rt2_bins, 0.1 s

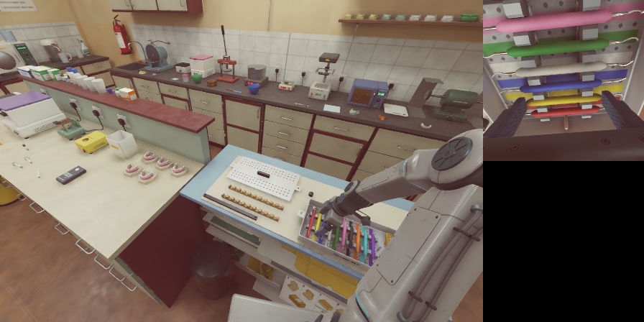R 483 -76 42, 9 28 -96, -95 31 0, 103. Base. Camera 7 164 724, 75 14 -64, 18 -98 0

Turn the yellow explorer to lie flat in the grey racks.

0 128 128 128 128 127 128 0 128 128 128
